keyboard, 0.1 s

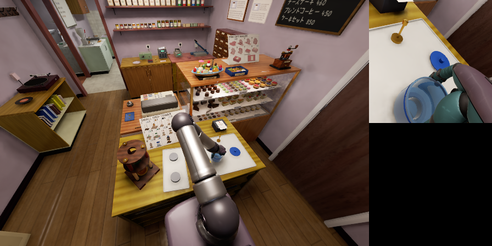R 267 879 543, 0 100 0, 85 0 53, 89, tips 14 -5 125, 23 101 126, 6 96 125, -10 40 65, -21 39 58. Base. Camera 979, 0 70 72, 100 0 0

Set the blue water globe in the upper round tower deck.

> x17 thumb 0 -1 0 middle 0 -1 -1 ring 0 0 -2
